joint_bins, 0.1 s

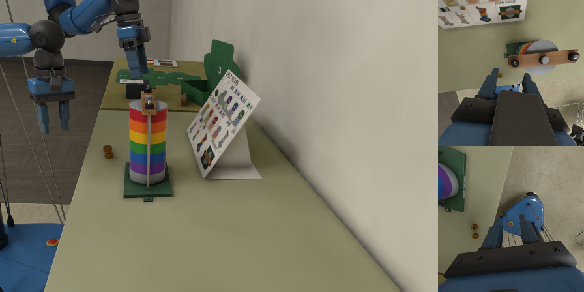R joints -18 -5 105 0 -100 -132, 389 -113 162, 0 0 -100, -50 -87 0, 38. L joints -21 15 104 -8 -109 32, 525 73 295, 22 5 -98, 25 -97 0, 54. Torso joints 825. Base. Camera 1046 -815 513, -27 88 -38, 94 33 9

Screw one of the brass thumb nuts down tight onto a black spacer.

128 128 128 128 128 128 103 126 123 128 127 129 145 146 128 128 128 128
